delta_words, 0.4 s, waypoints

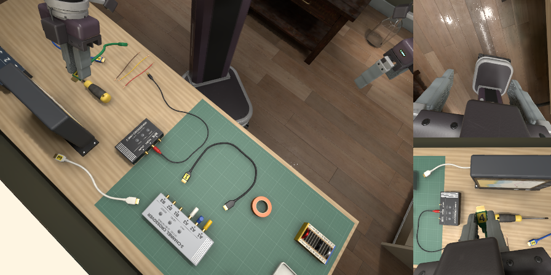R -246 431 298, -19 91 -38, -88 1 47, 19. L 498 433 330, 0 100 0, -94 0 -33, 94. Base. Camera 659, 10 94 32, 99 -10 0

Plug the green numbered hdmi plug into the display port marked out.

R left 92 down 38 away 50 cw 10 tipleft 1 close 18 L right 0 B500500500
